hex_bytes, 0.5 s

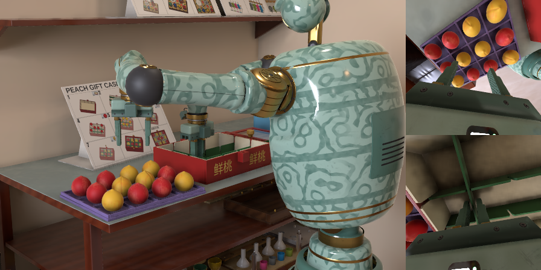R -16 480 1742, 0 100 0, 70 0 72, 16. L -194 364 1505, 0 100 1, 100 0 0, 68. Base. Camera 523, 0 22 97, 100 0 0

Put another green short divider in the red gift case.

7BD9554217F17F3A27C05800800800800800800610800800800
